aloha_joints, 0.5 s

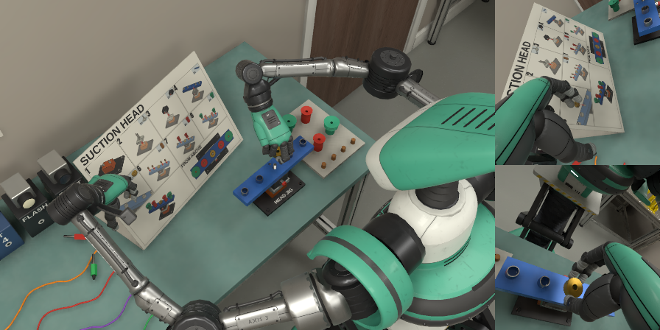R joints 96 9 -80 68 122 -109 -100, 425 32 1002, -2 -1 -100, -98 19 1, 23, tips 15 25 124, 24 63 125, 6 63 125, -10 43 56, -22 42 51. L joints 65 62 -23 75 95 -99 -52, 521 419 1051, 1 0 -100, -51 86 0, 65, tips 15 -7 125, 24 -87 126, 7 -87 125, -10 -41 66, -21 -39 59. Torso joints 235. Base. Camera -102 610 2099, 41 -37 -83, -68 -74 -1
[1.138, 1.074, -0.406, 1.301, 1.659, -1.724, -0.899, 0.68, 0.015, -0.007, 0.125, 0.024, -0.087, 0.126, 0.007, -0.087, 0.125, -0.010, -0.041, 0.066, -0.021, -0.039, 0.059, 1.677, 0.150, -1.395, 1.192, 2.134, -1.908, -1.751, 0.23, 0.015, 0.025, 0.124, 0.024, 0.063, 0.125, 0.006, 0.063, 0.125, -0.010, 0.043, 0.056, -0.022, 0.042, 0.051, 0.235, 0.000, 0.000, 0.000]

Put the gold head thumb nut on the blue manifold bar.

[1.135, 1.074, -0.406, 1.301, 1.660, -1.723, -0.900, 0.68, 0.015, -0.007, 0.125, 0.024, -0.087, 0.126, 0.007, -0.086, 0.125, -0.010, -0.041, 0.066, -0.021, -0.039, 0.059, 1.717, 0.100, -1.466, 1.170, 2.185, -1.902, -1.822, 0.08, 0.016, 0.041, 0.120, 0.023, 0.056, 0.123, 0.006, 0.056, 0.122, -0.010, 0.043, 0.056, -0.021, 0.041, 0.051, 0.236, 0.000, 0.000, 0.000]
